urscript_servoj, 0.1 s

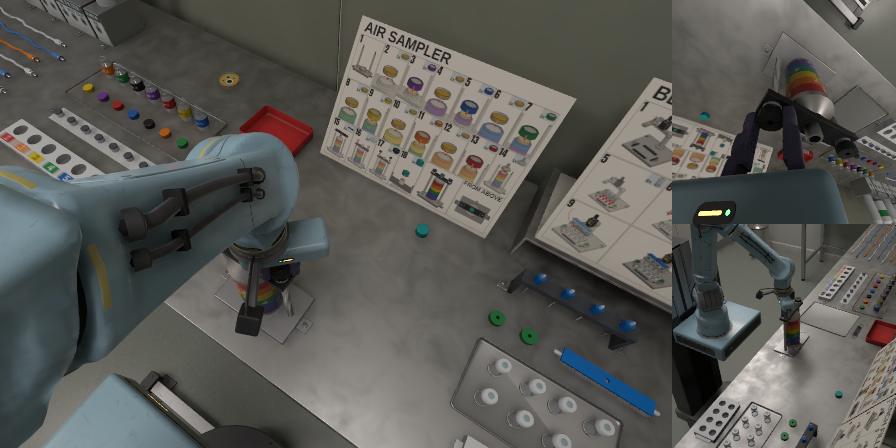R joints 38 12 52 126 -28 55 -38, 411 45 210, 0 0 -100, -71 71 -1, 27. Torso joints 552. Base. Camera 285 -125 664, 45 26 -86, 55 -83 4
servoj([0.6698, 0.2073, 0.9037, 2.2026, -0.4824, 0.9553, -0.6602])
rq_move(158)
set_torso([0.552])
set_base([0.000, 0.000, 0.0000])

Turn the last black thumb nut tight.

servoj([0.5792, 0.2065, 0.8138, 2.1858, -0.4667, 0.9591, -0.2292])
rq_move(173)
set_base([0.000, 0.000, -0.0002])
